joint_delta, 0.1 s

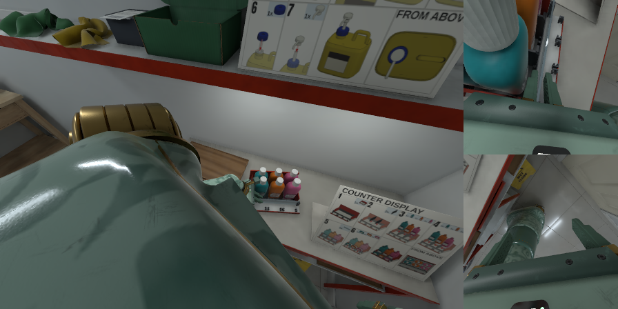R joints 17 43 -44 110 78 -110 81, 326 -249 187, 0 0 -100, 0 -100 0, 110. L joints -16 20 -8 84 70 -38 -50, 335 240 58, 56 -42 -71, -60 -80 -1, 12. Torso joints 619. Base. Head 57 51. Camera 54 63 791, 34 52 -78, 84 -55 0

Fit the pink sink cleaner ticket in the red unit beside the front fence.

L499501501504497497506506 B500500500 E500500
